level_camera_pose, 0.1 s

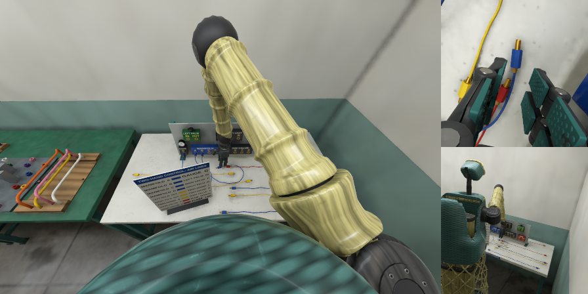R 13 802 574, -6 100 -1, -15 0 99, 30. Base. Head -16 49. Camera 874, 0 75 66, 100 0 0
R503701394494600499485500599030 B500500500 E500500

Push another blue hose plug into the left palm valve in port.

R500705392498600500482499598030
